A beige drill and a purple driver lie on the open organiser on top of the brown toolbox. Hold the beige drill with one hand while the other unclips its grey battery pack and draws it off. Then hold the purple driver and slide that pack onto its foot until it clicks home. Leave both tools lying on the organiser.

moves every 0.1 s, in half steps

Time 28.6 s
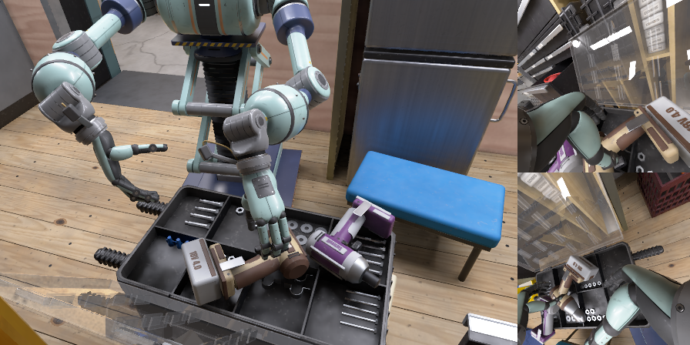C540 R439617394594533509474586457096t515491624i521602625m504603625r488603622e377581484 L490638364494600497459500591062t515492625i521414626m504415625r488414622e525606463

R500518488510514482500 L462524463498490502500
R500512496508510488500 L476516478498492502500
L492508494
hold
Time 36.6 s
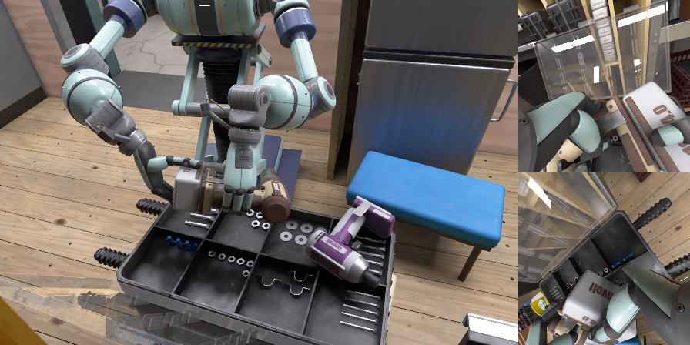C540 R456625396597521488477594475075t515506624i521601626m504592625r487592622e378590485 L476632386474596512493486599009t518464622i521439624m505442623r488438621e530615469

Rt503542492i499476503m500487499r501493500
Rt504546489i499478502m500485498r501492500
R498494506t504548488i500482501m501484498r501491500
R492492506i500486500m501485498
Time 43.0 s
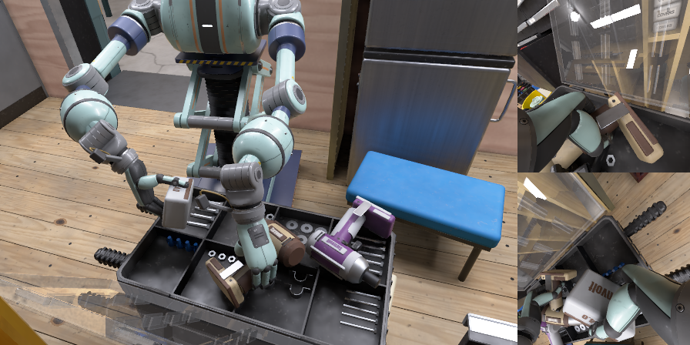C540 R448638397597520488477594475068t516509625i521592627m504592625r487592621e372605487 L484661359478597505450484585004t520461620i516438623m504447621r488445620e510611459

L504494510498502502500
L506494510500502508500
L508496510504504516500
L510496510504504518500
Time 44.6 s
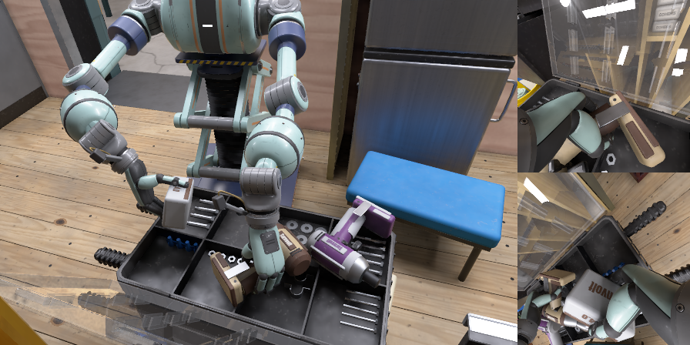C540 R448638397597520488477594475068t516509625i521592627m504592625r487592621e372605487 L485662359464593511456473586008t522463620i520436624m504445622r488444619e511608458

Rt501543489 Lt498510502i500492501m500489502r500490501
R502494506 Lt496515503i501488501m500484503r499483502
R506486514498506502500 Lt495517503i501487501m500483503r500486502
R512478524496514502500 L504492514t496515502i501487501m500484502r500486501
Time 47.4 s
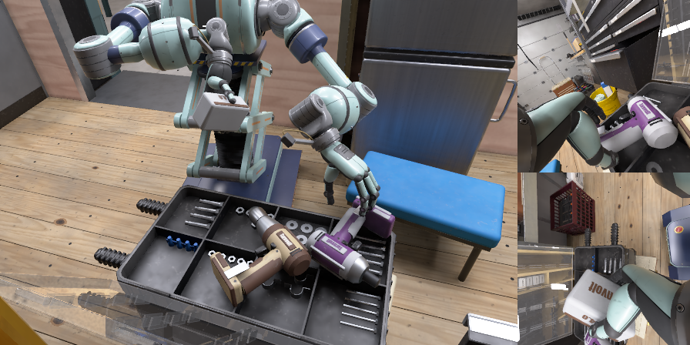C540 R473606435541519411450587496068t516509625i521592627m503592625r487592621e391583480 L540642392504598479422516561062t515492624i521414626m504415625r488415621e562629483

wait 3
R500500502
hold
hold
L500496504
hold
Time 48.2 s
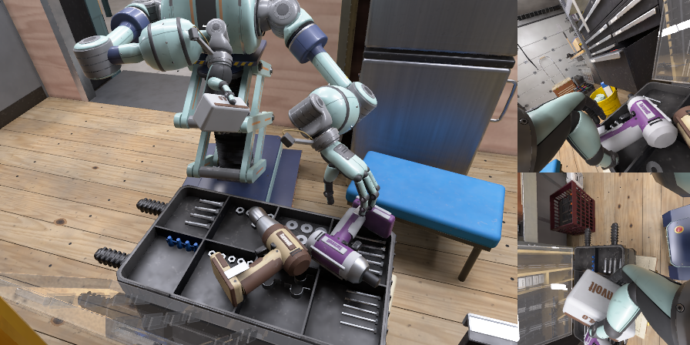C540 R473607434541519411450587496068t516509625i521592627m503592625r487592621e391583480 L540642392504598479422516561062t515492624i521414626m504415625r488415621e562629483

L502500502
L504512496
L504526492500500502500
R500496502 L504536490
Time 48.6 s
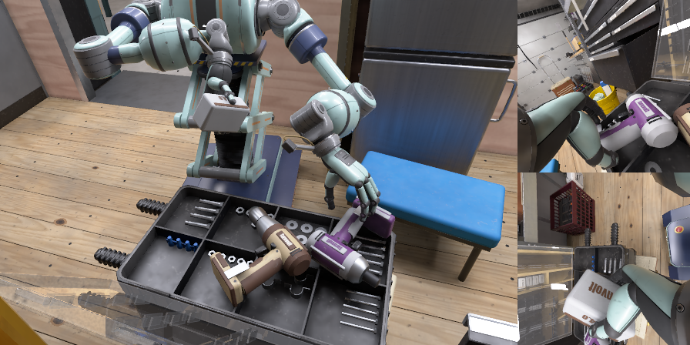C540 R473607434541519411450587496068t516509625i521592627m503592625r487592621e391583480 L541646390503598479422515561062t515492624i521414626m504415625r488415621e562630483

L504540490500498502500
L502540490
L502538494498500502500
L502534496r499500501
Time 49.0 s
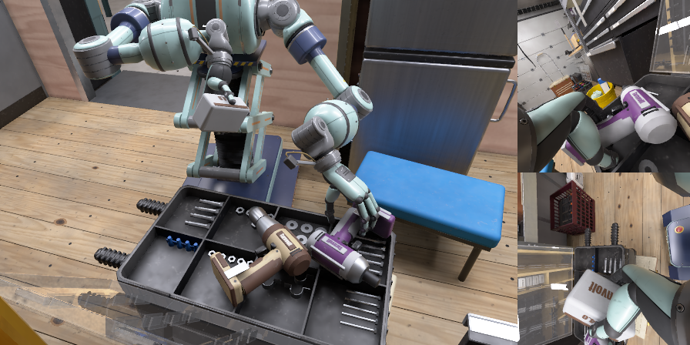C540 R473607434541519411450587496068t516509625i521592627m503592625r487592621e391583480 L541655388502598479422515560062t515492624i521414626m504415625r489414621e560633484

L502524498
L502514500
hold
Lr498501500
hold
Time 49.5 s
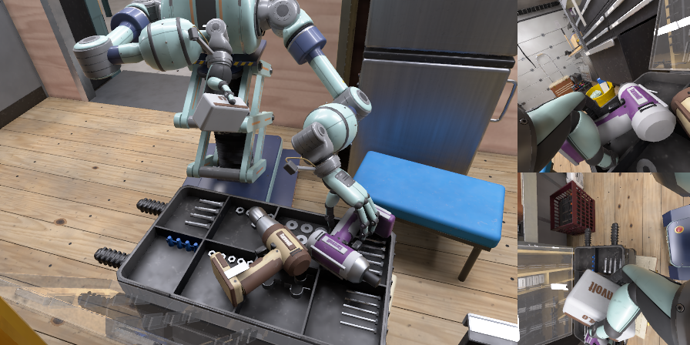C540 R473607434541519411450587496068t516509625i521592627m503592625r487592621e391583480 L541657387503598478422516560062t515492624i521414626m504415625r487413622e560634485

Lt500498500m500502500r499502500
Lt500494500i500504500m500506500r500505500
Lt500491500i500507500m500509500r500508500
Lt500489500i500510500m500510500r500511500
Lt500489500i500510500m500510500r500512500
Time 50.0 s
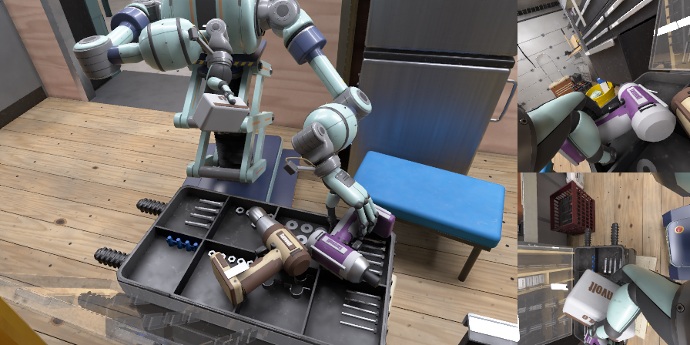C540 R473607434541519411450587496068t516509625i521592627m503592625r487592621e391583480 L541657387503598479422516560045t515483624i521421626m504424625r488419622e560634485

Lt500490500i500511500m500511500r499512500
Lt500491500i500511500m500511500r499511500
Lt500490500i500502500m500500499r499511500
Lt500490500i500500499r500512500
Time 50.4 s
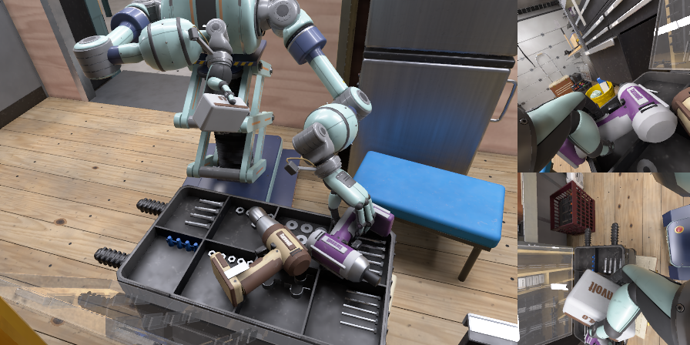C540 R473607434541519411450587496068t516509625i521592627m503592625r487592621e391583480 L541658387503598479422515560026t515473625i521430626m504433626r488433622e560634485

Lt501487496i500513497m500507498r500503499
Lt503473488i499523493m500512497r500506498
Lt504464481i499528490m500514495r500508497
Rt503543489i499481501m501485498r500492501 L500496504m500511496r500506498
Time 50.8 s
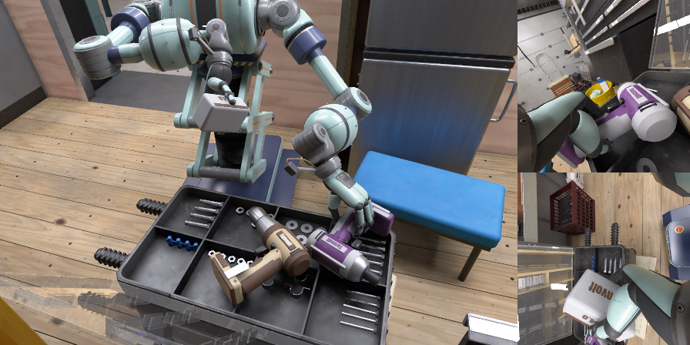C540 R473607434541519411450587496068t516509625i521592627m503592625r487592621e391583480 L541658387503598479422515560020t515469624i521433625m504435625r487436622e560634485

L500486506t504464483m501511496
L502474506
L502458508
L502444512
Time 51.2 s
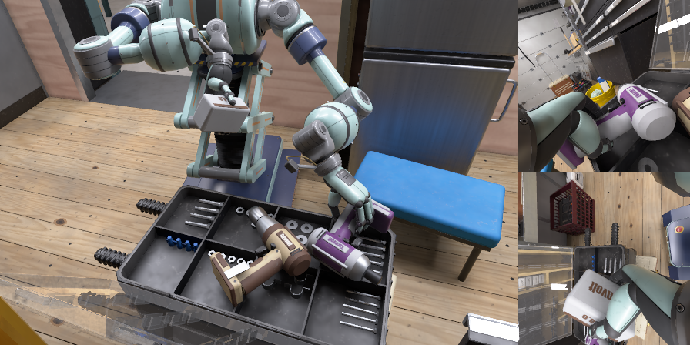C540 R473607434541519411450586496068t516509625i520592627m504592625r487592622e391583480 L541656388502598480422514561019t516469623i522433626m504437625r488437621e560633485

R500494506 L500432518e502478486
L496418526i498527490
L494416530496500500500
L494424530
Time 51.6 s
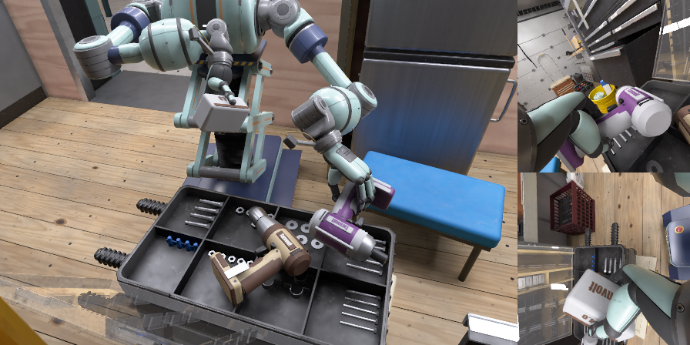C540 R473607434541519411450586496068t516509625i520592627m504592625r487592622e391583480 L541642392502598480422514560019t518468623i518432626m504437625r488439621e562628483

L494438526t501466484i502529489
L494450522
L496468514
hold
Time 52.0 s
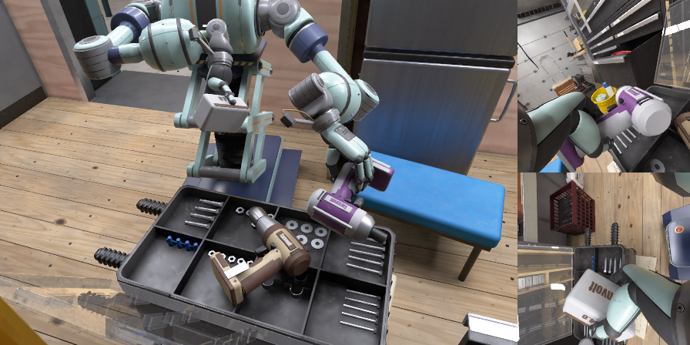C540 R473607434541519411450586496068t516509625i520592627m504592625r487592622e391583480 L540633396502598480422514560019t518468623i520432626m504437625r488439621e563626482

Lt499466484
hold
hold
L500488504494500500500
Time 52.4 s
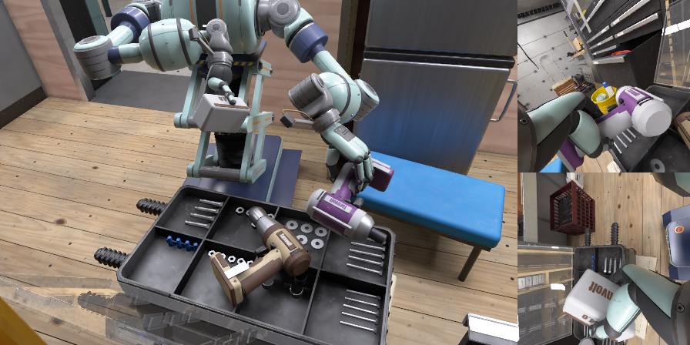C540 R473607434541519411450586496068t516509625i520592627m504592625r487592622e391583480 L539633396502598481422514561019t517468623i520432626m504437625r488439621e563626482

L500486504
hold
L500486506494500500500
Rt501543489r500493500 Lt498467485r500502500
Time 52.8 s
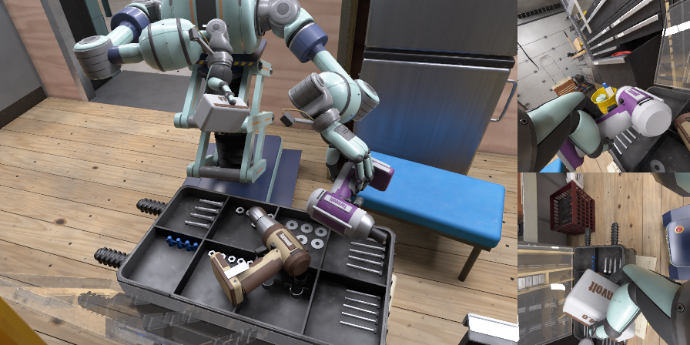C540 R473607434541519411450586496068t516509625i520592627m504592625r487592622e391583480 L540633396502598479422514560019t517468623i520432626m504437625r488439621e563626482

hold
L498490504
L492486504496494500500
L484480502496486502500
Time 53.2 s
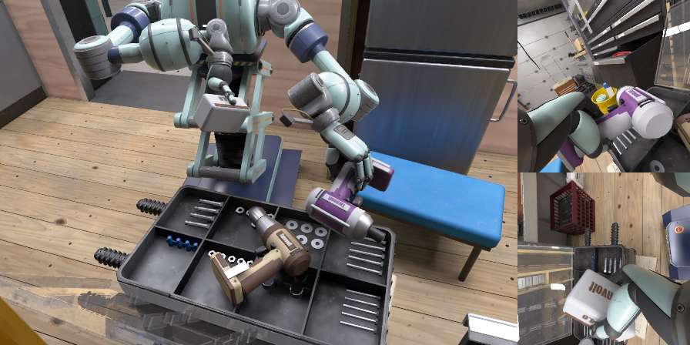C540 R473607434541519411450586496068t515509625i520592627m504592625r487592621e391583480 L539632396503598479421515559019t516469623i520432626m504437625r488438621e562626481

L480476500496482504500
L480476500496484504500
L474474500494488504500e482470470
L472476500494488504500e516426470
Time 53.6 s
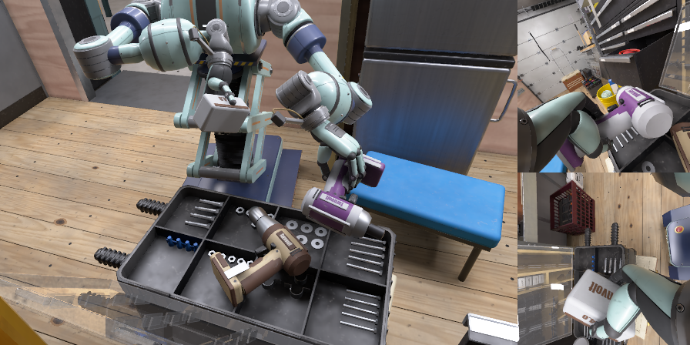C540 R473607434541519411450586496068t515509625i520592627m504592625r487592621e391583480 L534630395502598479414512549019t516469623i520432626m504437625r488438621e557623476

L484480504496482504500e530400472
L486480504498476504500e512398468
L480474502498474506500i500527490m500510496e492400464
L470468500498472508500e474402462
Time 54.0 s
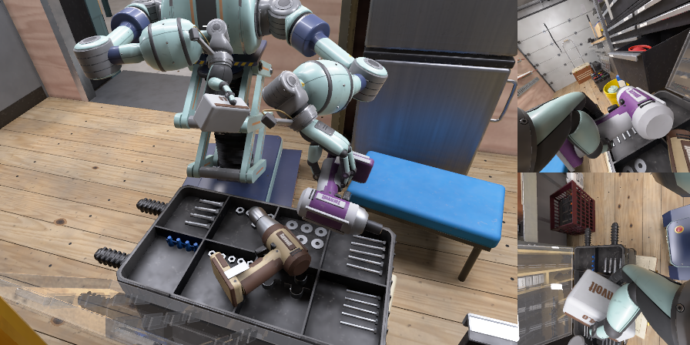C540 R473607434541519411450586496068t515509625i520592627m504592625r487592621e391583480 L529628394503598481407510535019t515469623i521433626m504437625r488438621e562602470

L464464498496468508500e457398461
L460460497496464508500
Re494508498 L460458497496462508500e428416463
L456458497496462508500e420414465
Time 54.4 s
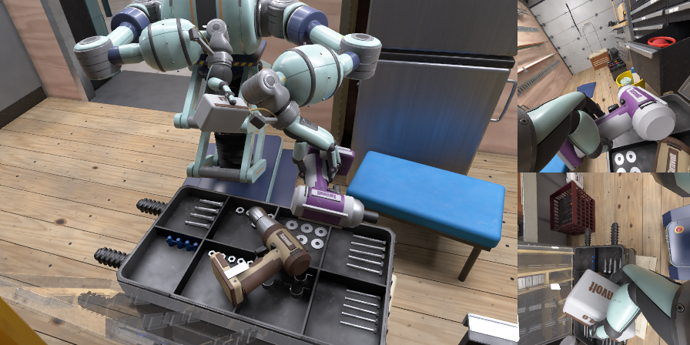C540 R473607434541519411450586496068t515509625i520592627m504592625r487592621e391583480 L520623393502598483401504510019t515470623i523433626m504438625r488438621e553582464

L458454497496462506500e416432471
R504496502 L458456499496462506500e410448473
R516498494498500496500 L458460499496462506500e404452477
R528498486496500492500 L458462499496464506500e402462481
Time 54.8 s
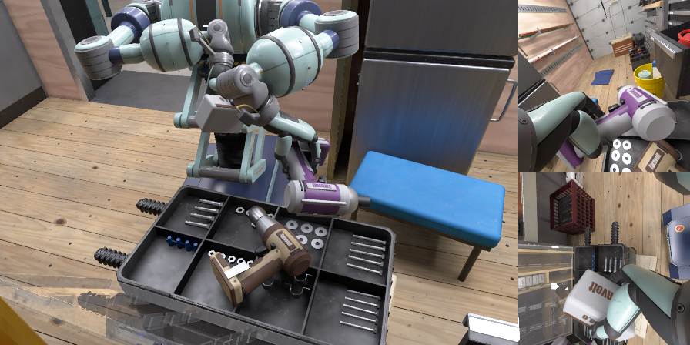C540 R475607433541518411451587495068t515509625i520592627m504592625r487592621e392583480 L511616391502599483402498480019t515470623i523433626m504438625r488438621e538569460

R540498479494500490500e522504498 L458462501498464504500e394470485
R546498475494500490500e526490498 L460462503498464504500e390478487
R546498473494498488500e528492498 L462464504498466504500e386486491
R542500477494498490500e524504498 L466468504498470502500e384496498
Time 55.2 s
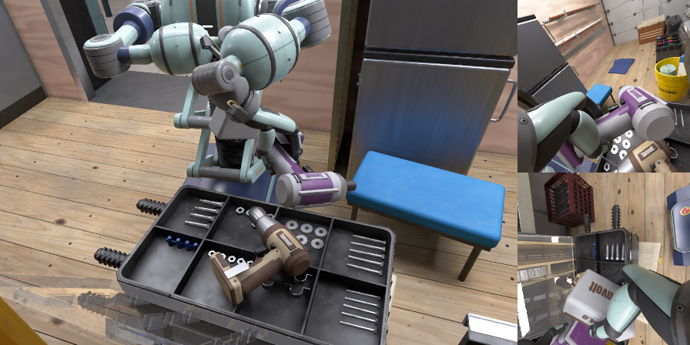C540 R484608426542511410458591492068t515509625i520592627m504592625r487592621e399582479 L502611390501599485411494454019t515470623i523433626m504438625r488438621e520561459

R534500484494500492500e522512498 L474474506498476500500e388506499
R522498490496500494500 L484476508496484500500e408514499
R510496498 L494482510e440520497
Le462524494
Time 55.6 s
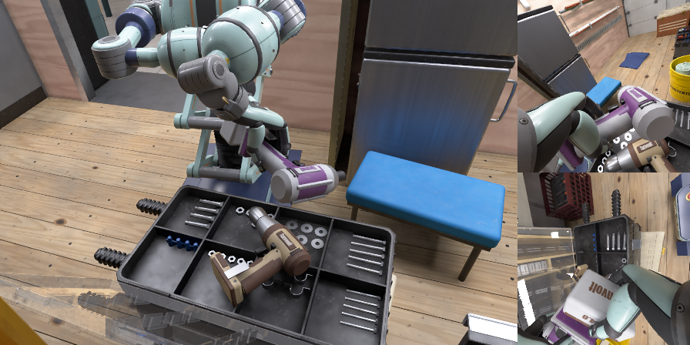C540 R489608423543507410462592489068t515509625i520592627m504592625r487592621e403583479 L497608388501599485418492443019t515470623i523433626m504438625r488438621e507559460

L504492516
hold
R500494506
hold
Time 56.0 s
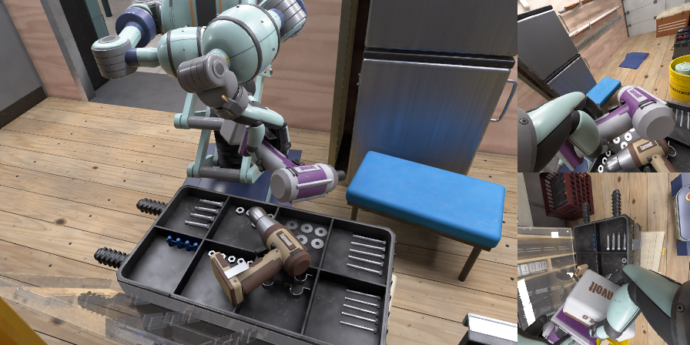C540 R489608423543507410462592489068t515509625i520592627m504592625r487592621e403583479 L497608389501599485418492443019t515470623i523433626m504438625r488438621e507558460

hold
R500492508 L504494514
Rt501543489i501481501m501485499r501493500 L504496514
hold
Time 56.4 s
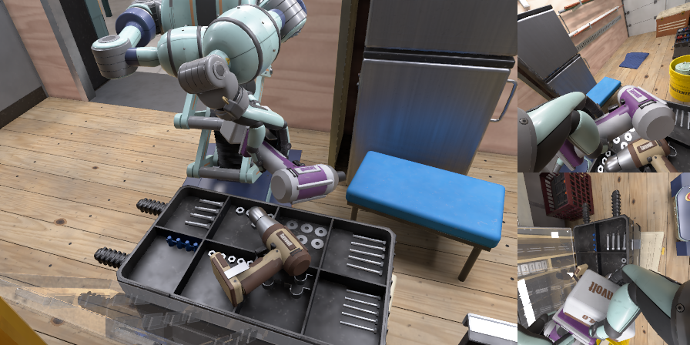C540 R490608423543507410462592489068t515509625i521592627m504592625r487592621e403583479 L497608389501599485418492443019t515470623i523433626m504438625r488438621e508558460

hold
Lt501465484m501510495
hold
R508492496498502496500
R518490488498506492500e518498500
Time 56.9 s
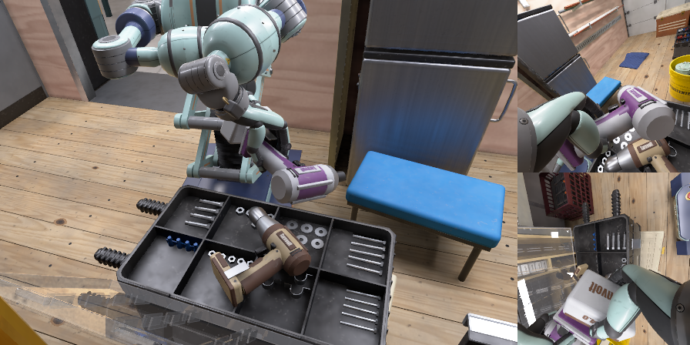C540 R490608423543506410464592489068t515509625i521592627m504592625r487593621e404583479 L497608389501599485418492443019t515470623i523433626m504438624r488438621e508558460

R522490484498506490500e520482502
R522488486498506490500e522488500 Le466532494
R516494488e520508500 L502494514500500496500
R510490488498502498500e512504500 Le468524492
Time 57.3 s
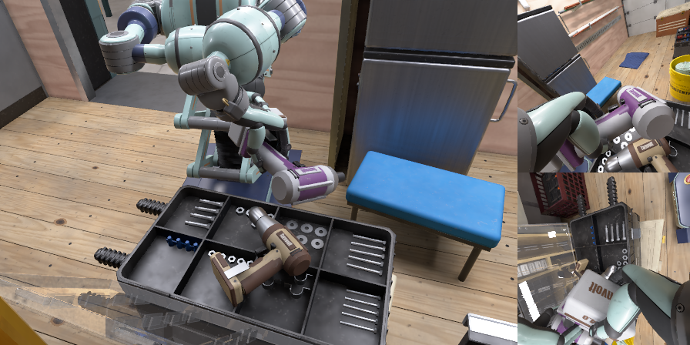C540 R495606418539503408469595490068t515509625i521592627m504592625r487593621e409580479 L497608389501599486418493443019t516470623i523433626m504438624r488438621e508558460

R506496492
R508498494t503543490m500485499
R508492490
R508496490 Lt501466485i497527489r499503499
